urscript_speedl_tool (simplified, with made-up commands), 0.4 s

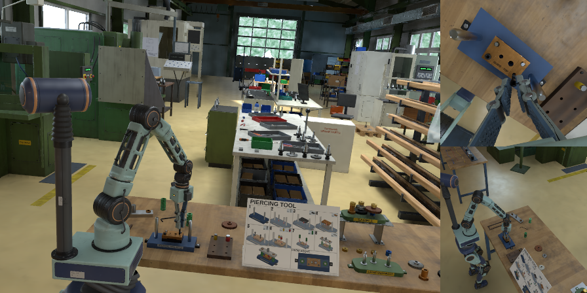R -126 787 1692, 1 100 0, 66 0 75, 12. Base. Camera 906, 2 23 97, 100 -8 0

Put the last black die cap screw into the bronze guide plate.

speedl(in_tool([0.002, 0.004, 0.010, -0.04, 0.03, 0.00]), a=5)
rq_move(255)
set_base([0.000, 0.000, 0.000])
